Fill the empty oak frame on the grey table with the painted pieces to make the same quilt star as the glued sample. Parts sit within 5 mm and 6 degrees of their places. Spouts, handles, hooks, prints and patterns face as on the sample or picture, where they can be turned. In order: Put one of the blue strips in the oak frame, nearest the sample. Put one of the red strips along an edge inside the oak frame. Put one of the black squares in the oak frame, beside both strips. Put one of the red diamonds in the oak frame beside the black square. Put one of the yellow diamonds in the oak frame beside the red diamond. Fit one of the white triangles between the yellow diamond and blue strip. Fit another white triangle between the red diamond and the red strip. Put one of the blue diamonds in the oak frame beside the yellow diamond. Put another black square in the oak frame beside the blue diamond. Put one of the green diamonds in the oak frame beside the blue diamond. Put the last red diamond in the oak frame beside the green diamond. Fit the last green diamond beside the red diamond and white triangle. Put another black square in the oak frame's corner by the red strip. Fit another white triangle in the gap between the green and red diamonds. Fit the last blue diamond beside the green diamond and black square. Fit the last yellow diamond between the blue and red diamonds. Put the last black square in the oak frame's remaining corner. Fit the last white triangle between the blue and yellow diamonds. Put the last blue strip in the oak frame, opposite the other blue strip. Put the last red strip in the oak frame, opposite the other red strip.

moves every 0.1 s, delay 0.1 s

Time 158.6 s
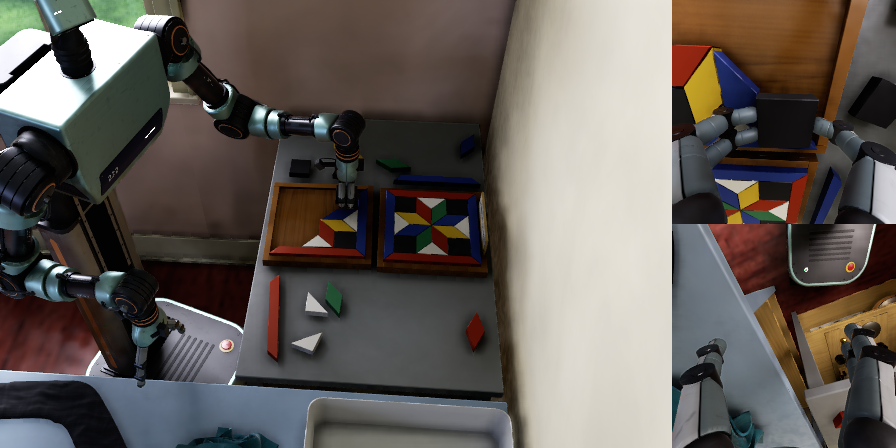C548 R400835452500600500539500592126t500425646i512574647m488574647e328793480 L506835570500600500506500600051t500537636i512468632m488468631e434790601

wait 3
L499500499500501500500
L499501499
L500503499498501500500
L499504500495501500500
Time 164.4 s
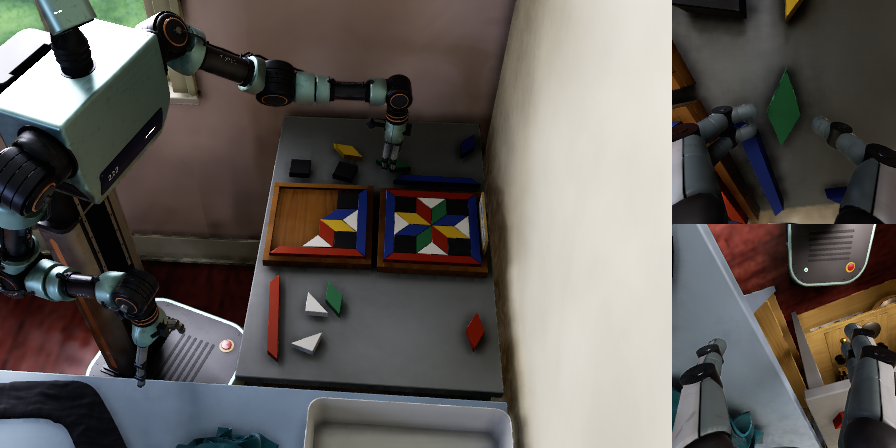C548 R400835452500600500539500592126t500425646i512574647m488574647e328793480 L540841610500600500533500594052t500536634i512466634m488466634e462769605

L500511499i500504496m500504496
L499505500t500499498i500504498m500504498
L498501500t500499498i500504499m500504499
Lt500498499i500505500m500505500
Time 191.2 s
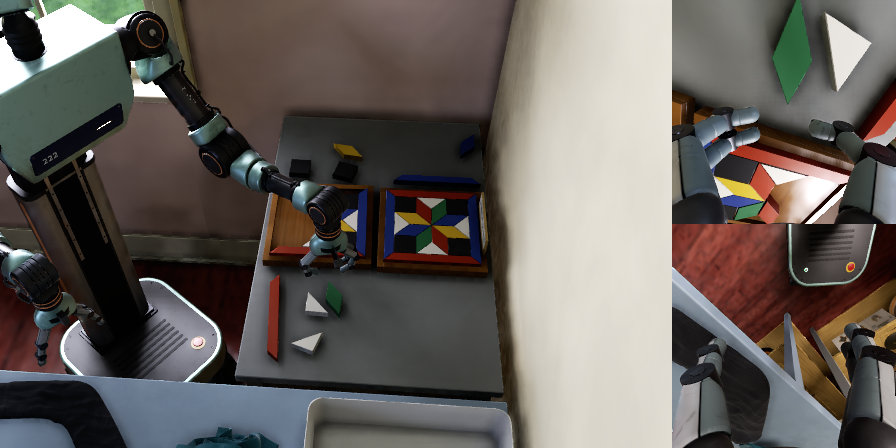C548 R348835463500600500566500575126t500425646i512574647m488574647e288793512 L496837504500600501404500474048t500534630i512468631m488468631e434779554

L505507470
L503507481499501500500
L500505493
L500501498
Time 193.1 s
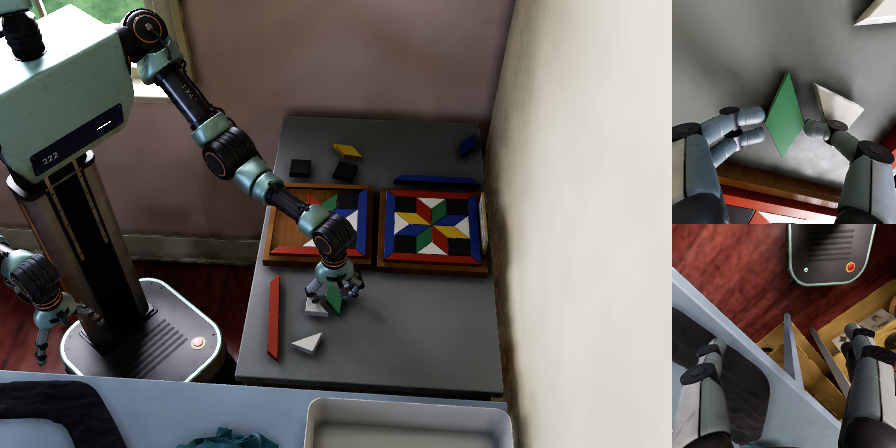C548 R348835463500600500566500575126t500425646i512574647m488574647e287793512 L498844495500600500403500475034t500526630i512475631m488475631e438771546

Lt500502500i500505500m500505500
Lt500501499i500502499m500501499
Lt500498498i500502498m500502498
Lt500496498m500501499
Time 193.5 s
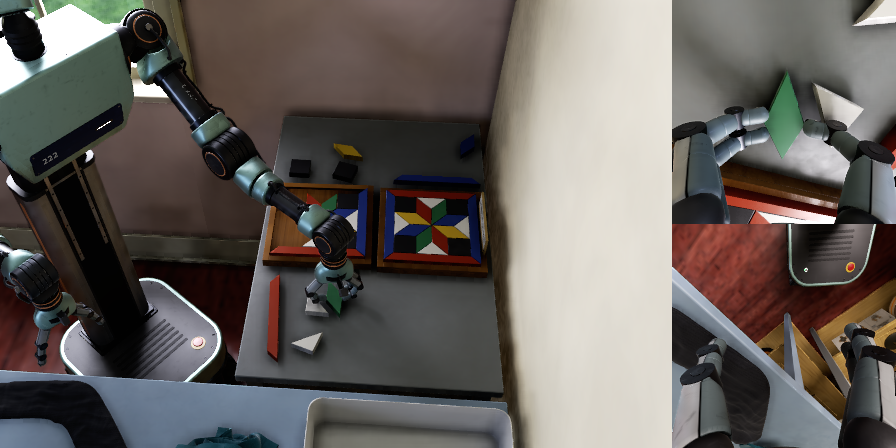C548 R348835463500600500566500575126t500425646i512574647m488574647e287793512 L498844495500600500403500475033t500527629i512477631m488477630e438771546

Lt500495499i500503499m500503500
Lt500495499i500504499
Lm500504499
L499497501t500494498i500505498m500505498
L499488501
L499477501
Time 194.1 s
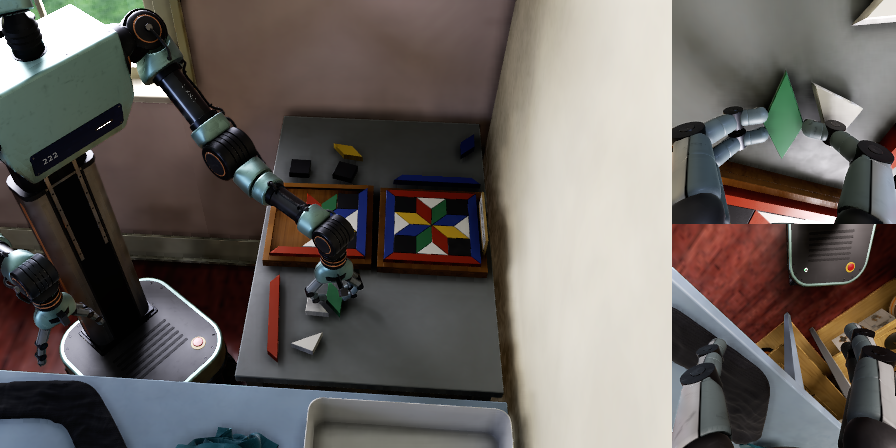C548 R348835463500600500566500575126t500425646i512574647m488574647e287793512 L497842495500600500403500475033t500527630i512476631m488477631e438772546

L498472505500502499500
L495474512500505499500
L491483526500510500500
L487491538500515501500
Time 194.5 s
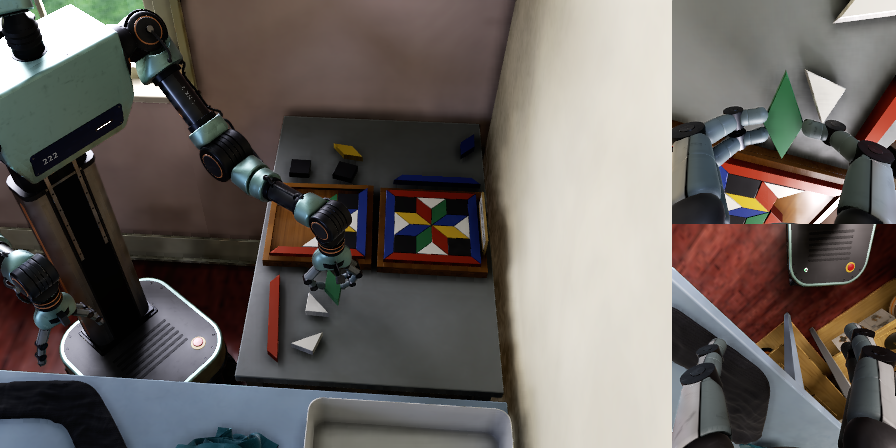C548 R348835462500600500566500575126t500425646i512574647m488574647e287793512 L496833499501600500402501482033t500527630i512476631m488477631e434778551

L482496551500521501500
L480497559500524500500
L479499562500525500500
L479500561500525500500
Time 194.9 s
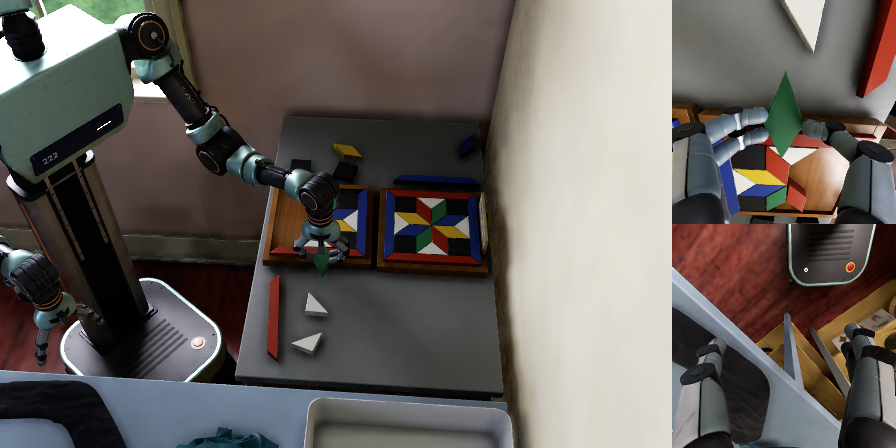C548 R348835463500600500566500575126t500425646i512574647m488574647e287793511 L488832522501600499401501513033t500527630i512476631m488477631e428789572

L480501555501523500500
L483502547501520500500
L488503533500514501500
L493503520500509501500
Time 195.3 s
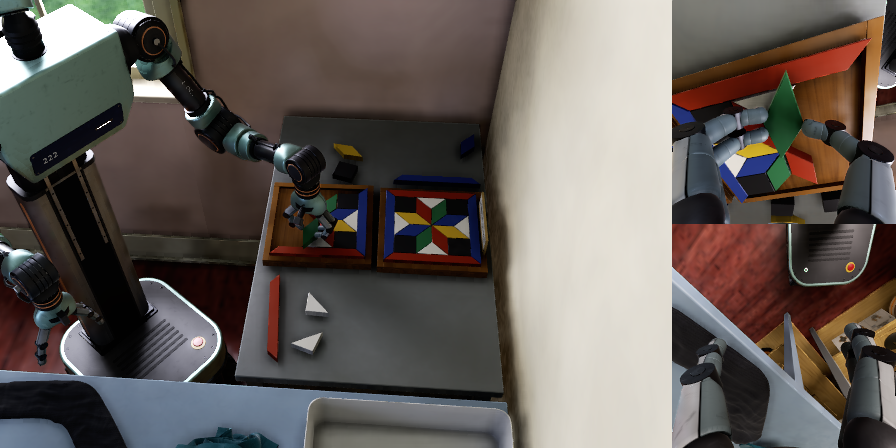C548 R348835463500600500566500575126t500425646i512574647m488574647e287793511 L482833541501600499409501540033t500527630i512476631m488477631e424792594

L496502509
hold
L499499500
hold
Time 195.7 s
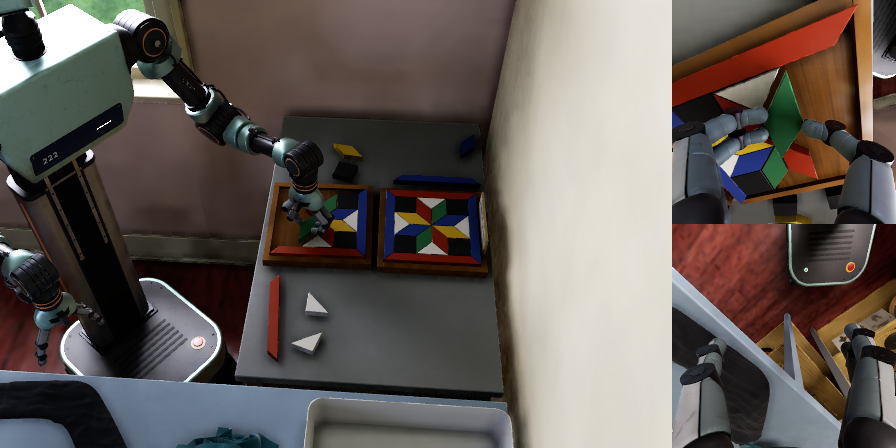C548 R348835463500600500566500575126t500425646i512574647m488574647e288794511 L481834543500600500410500544033t500527630i512476631m488477631e424791597

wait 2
L498499500
L497499500
L497500500500499500500
L498503500
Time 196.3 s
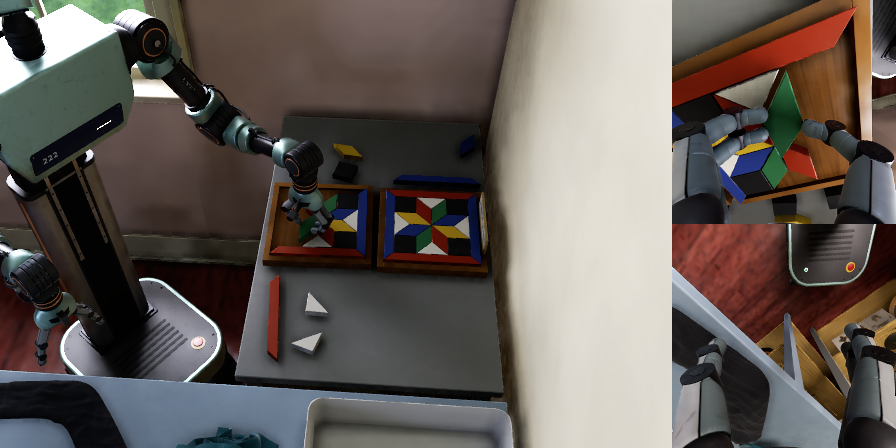C548 R348835463500600500566500575126t500425646i512574647m488574647e288793511 L481834543500600500410500543033t500527630i512476631m488477631e424791597

L498505500
L499505500
L499505500
L499505500
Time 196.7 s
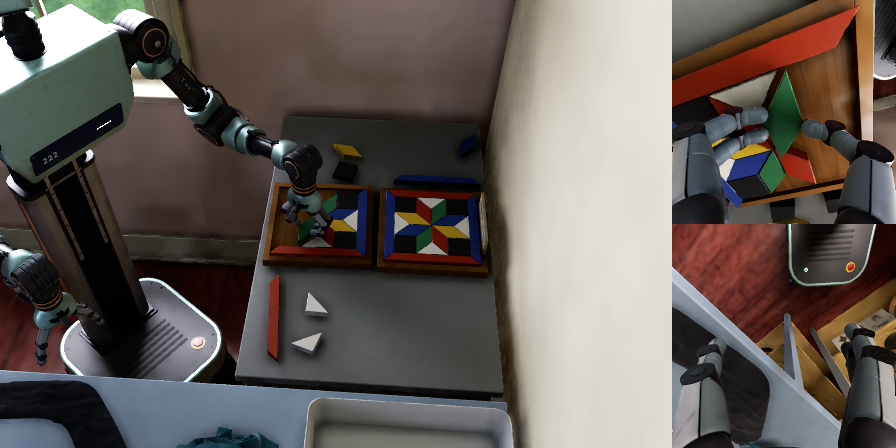C548 R348835463500600500566500575126t500425646i512574647m488574647e288793511 L480836543500600500410500543033t500527630i512476631m488477631e423792596

L499505501
L500504500
L502502500
L504500499
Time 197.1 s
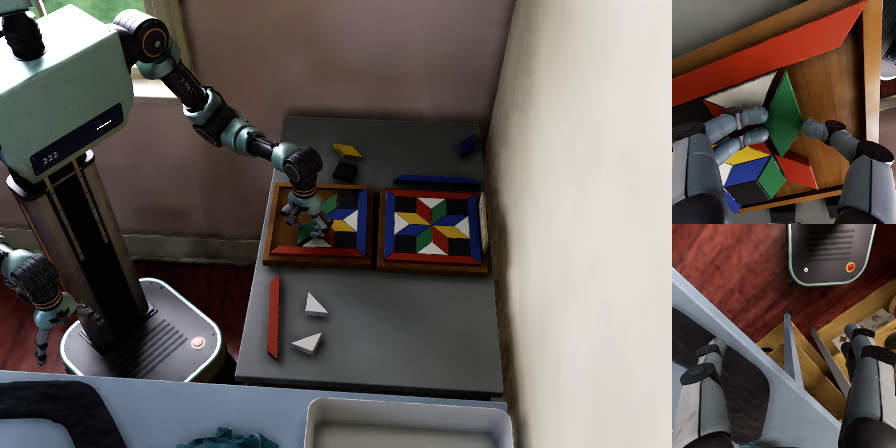C548 R348835463500600500566500575126t500425646i512574647m488574647e288793511 L480838543500600500410500543033t500527630i512476631m488477631e422792596

L505499499
L505499499
L505499499
hold
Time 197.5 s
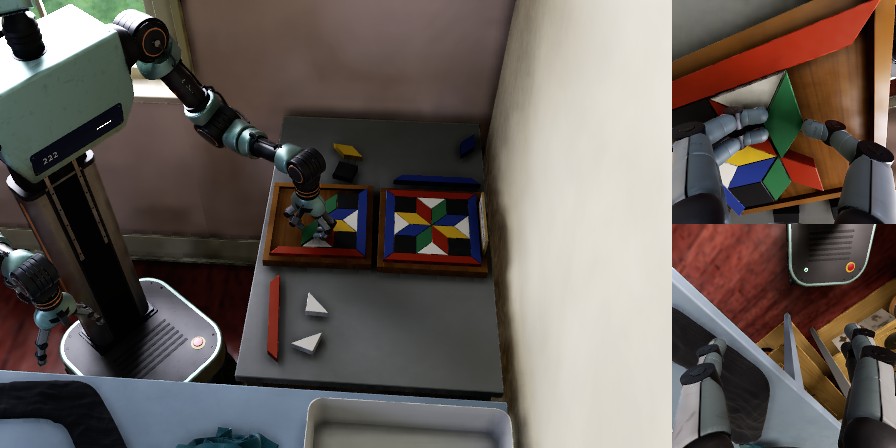C548 R348835463500600500566500575126t500425646i512574647m488574647e288793511 L483839543500600500410500543033t500527630i512476631m488477631e424792595

hold
Li500505499m500506497
hold
hold
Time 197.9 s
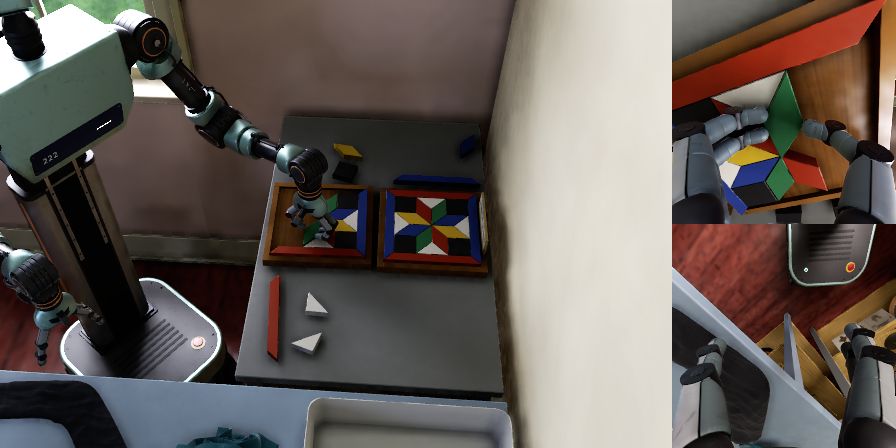C548 R348835463500600500566500575126t500425646i512574647m488574647e288793511 L483839542500600500410500543033t500527630i512477631m488477631e424792594

hold
hold
L499499500
hold
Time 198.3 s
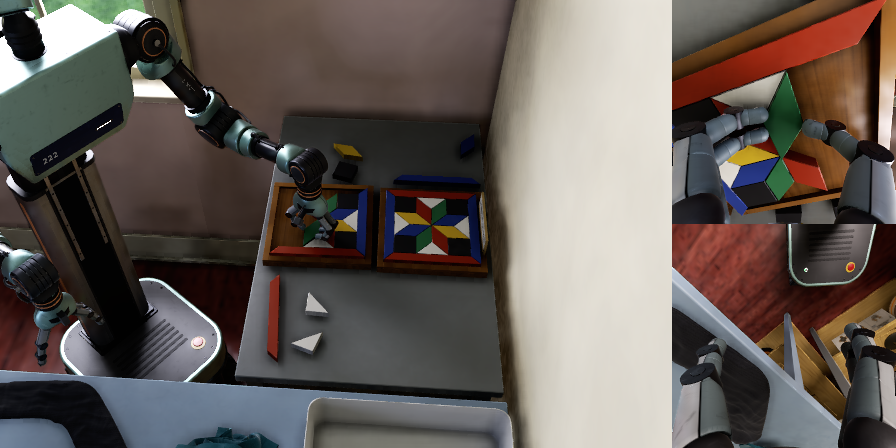C548 R348835463500600500566500575126t500425646i512574647m488574647e288793511 L483839542500600500410500543033t500527630i512477631m488477631e424792594

hold
L499499500t500497499i500502499m500503499
L499500500t500500499i500501500m500501500
Lt500502500i500498500m500498500
Lt500503500i500497500m500497500
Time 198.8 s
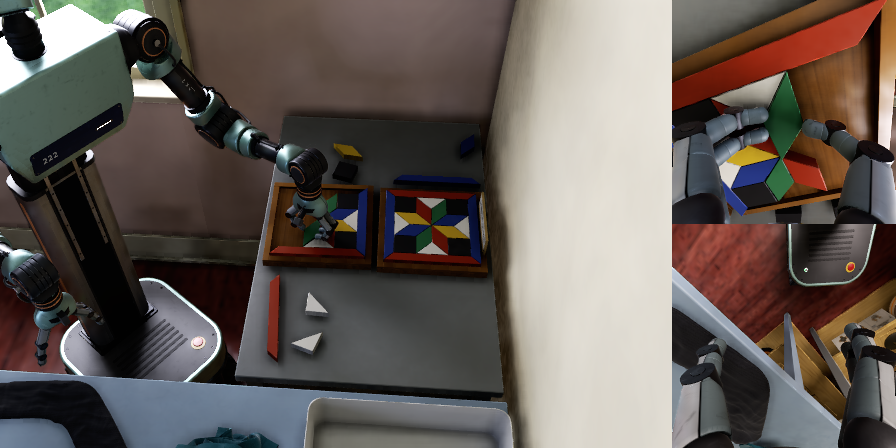C548 R348835463500600500566500575126t500425646i512574647m488574647e288793511 L483839542500600500410500543033t500527630i512477631m488477631e424792594

L499498500t500504500i500495500m500495500
L499497500t500507501i500490501m500491501
L499494500t500509507i500488508m500490508
L500490501t500509509i500491507
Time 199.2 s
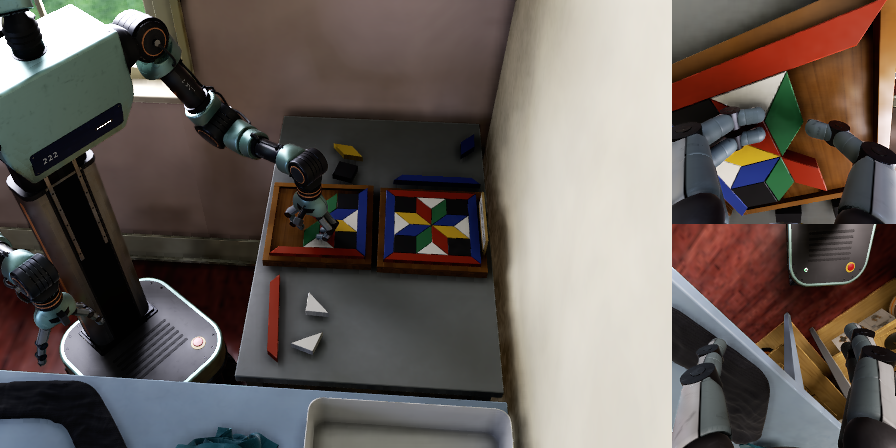C548 R348835463500600500566500575126t500425646i512574647m488574647e288793511 L483838542500600500410500543045t500532630i512470632m488470632e424792594

L501488505i500493507m500492507
L504489512
L508492525500499500500i500498502
L513494537
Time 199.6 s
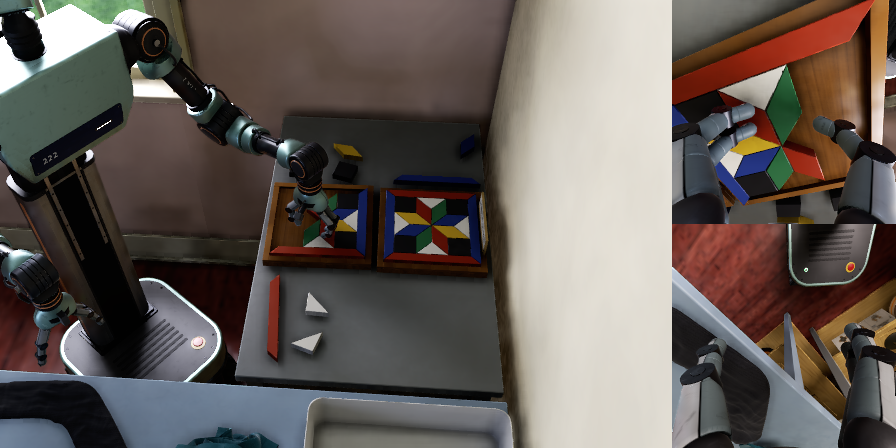C548 R348835463500600500566500575126t500425646i512574647m488574647e288793511 L485834545500600500410500543062t500540639i512461640m488461640e427789600

L518496550500498500500
L521497558
L522498561500498500500
L522498560500498500500
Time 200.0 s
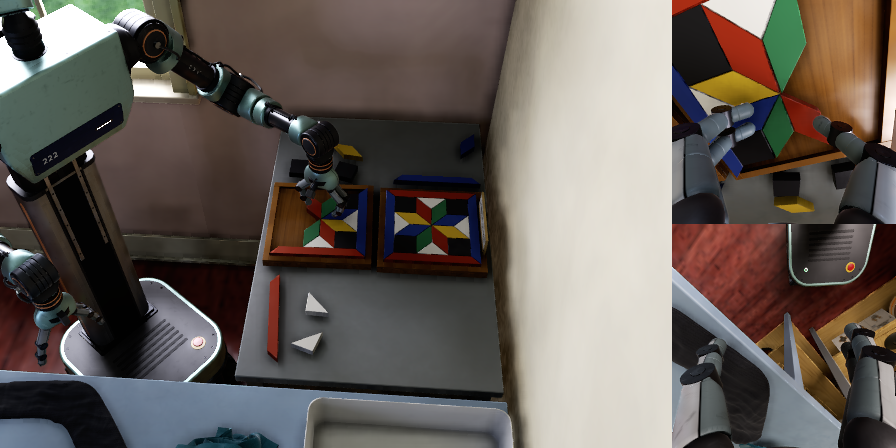C548 R348835463500600500566500575126t500425646i512574647m488574647e287793511 L492833566500600500409500541062t500540639i512461640m488461640e434776622

L522499561500498500500
L521501559500498500500
L519503555500498500500
L517505546500498500500
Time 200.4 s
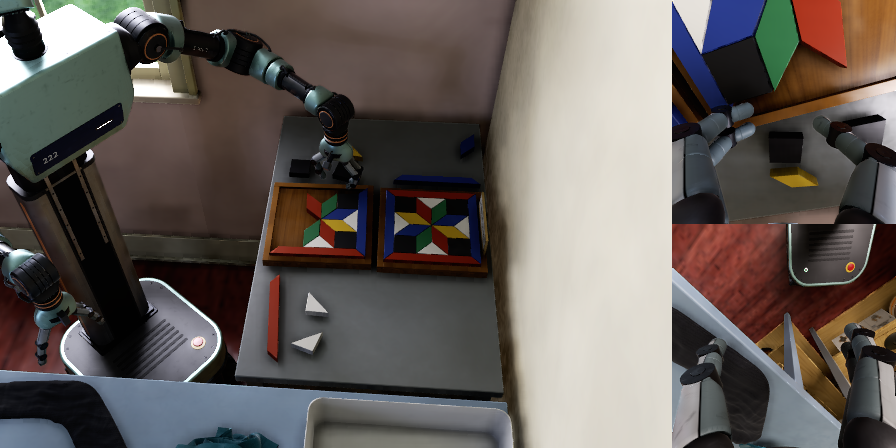C548 R348835463500600500566500575126t500425646i512574647m488574647e288793511 L502834590500600500407500538062t500540639i512461640m488461640e439758637

L512507533
L506507520
L502505509
L499501503
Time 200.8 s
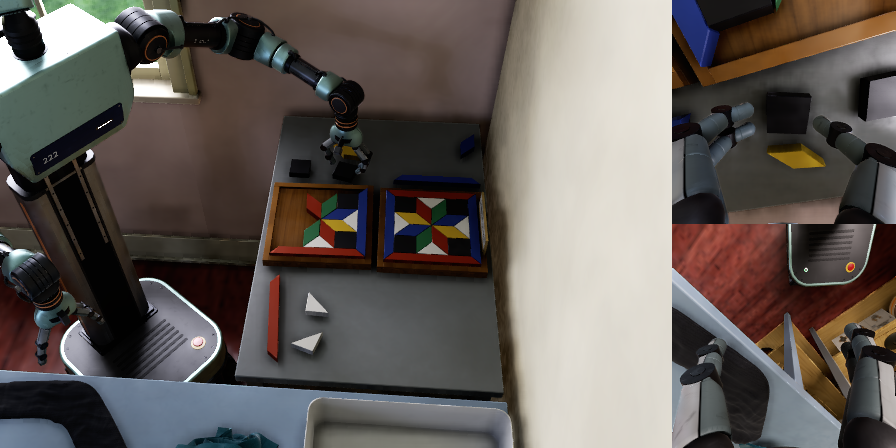C548 R348835463500600500566500575126t500425646i512574647m488574647e288793511 L507837603500600500407500537062t500540639i512461640m488461640e439755638

hold
hold
hold
L498503501
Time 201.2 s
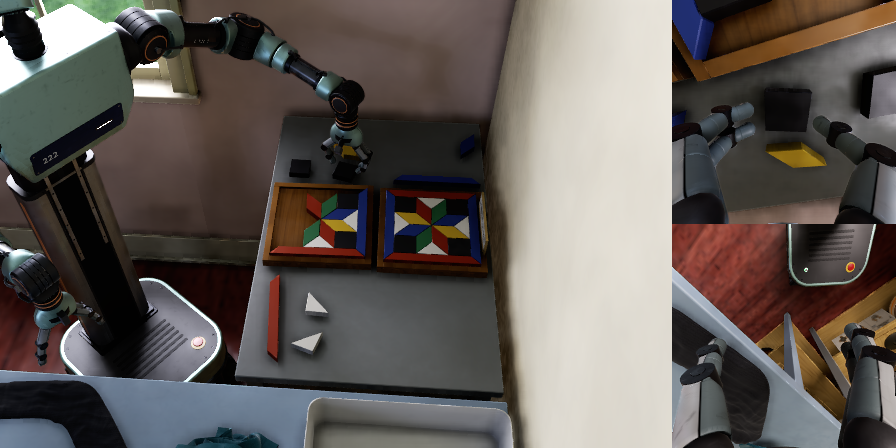C548 R348835463500600500566500575126t500425646i512574647m488574647e288794511 L506837603500600500407500537062t500540639i512461640m488461640e439755638

L497509502500499499500
L497515502
L497518501
L498513500
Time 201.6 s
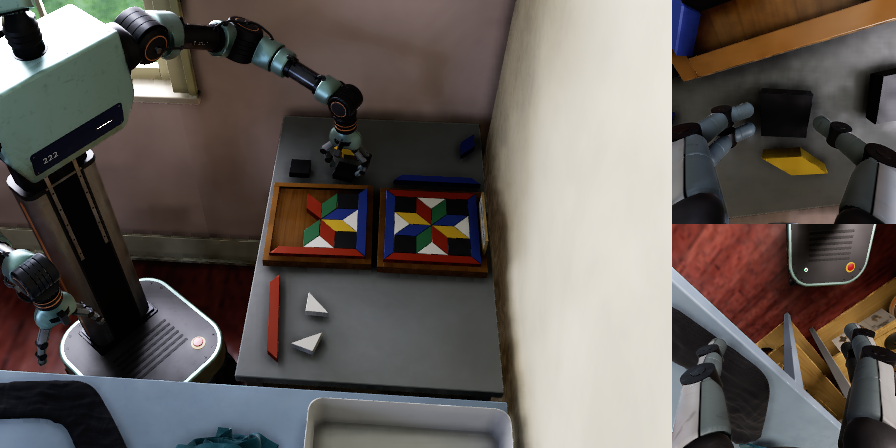C548 R348835463500600500566500575126t500425646i512574647m488574647e288794511 L506843604500600500407500536062t500540639i512461640m488461640e437760637

L499506500
hold
hold
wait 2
Lt500498498i500504494m500504494
